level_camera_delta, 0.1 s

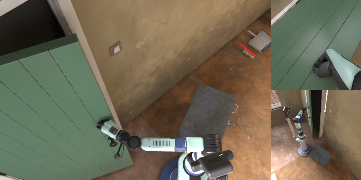R -314 1295 456, -67 61 41, -53 -79 32, 0, tips 15 40 124, 17 51 126, 6 43 68, -10 41 61, -21 40 55. Camera 2598, -7 88 46, 100 8 0

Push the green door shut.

R483500550500503500500t500504499i501495498m500500500r500500500l500500500
